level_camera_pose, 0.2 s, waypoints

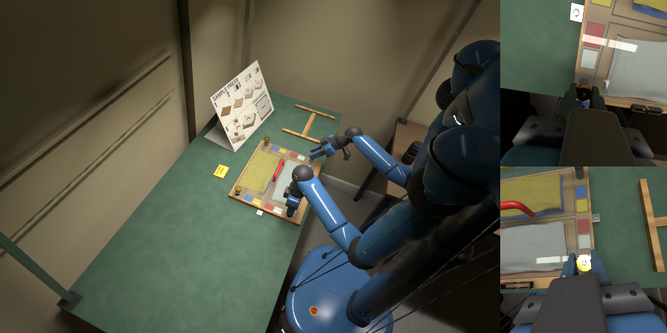R 397 1016 983, -56 80 19, 31 0 95, 27. L 265 1024 666, 2 100 -1, 40 0 92, 28. Base. Camera 1069, 7 75 65, 100 -9 0
R599754496444580519531500595027 L566756416502600499540500592028 B500500500

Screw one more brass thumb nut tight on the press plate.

R599754496444580519532500595000 L566756416502600499540500592020
